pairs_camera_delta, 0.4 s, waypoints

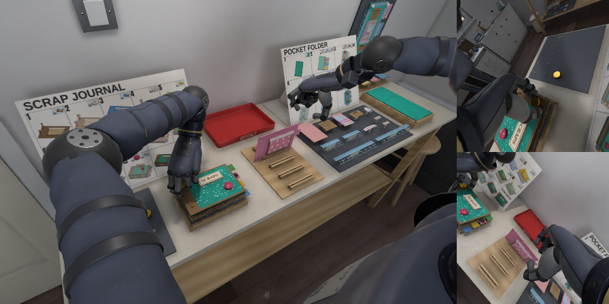R 212 -101 672, -6 72 69, -77 -48 43, 23, tips 16 20 107, 17 74 107, 6 44 74, -10 40 66, -22 39 59. L -126 85 652, -6 72 69, 16 -68 72, 31, tips 15 -23 125, 23 -70 126, 6 -70 126, -10 -41 66, -22 -39 60. Base. Camera 598, 6 -72 -69

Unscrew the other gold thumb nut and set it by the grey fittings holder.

R: position x=+0 y=+0 z=+0 grip=-1 thumb thumb_x=+0 thumb_y=+0 thumb_z=+0 index index_x=+0 index_y=+0 index_z=+0 middle middle_x=+0 middle_y=+0 middle_z=+0 ring ring_x=+0 ring_y=+0 ring_z=+0 little little_x=+0 little_y=+0 little_z=+0 | L: position x=+0 y=+0 z=+0 grip=-13 thumb thumb_x=+0 thumb_y=-6 thumb_z=+0 index index_x=+0 index_y=+7 index_z=+0 middle middle_x=+0 middle_y=+6 middle_z=+0 ring ring_x=+0 ring_y=+0 ring_z=+0 little little_x=+0 little_y=+0 little_z=+0 | base forward=+0 left=+0 turn_left=+0.0
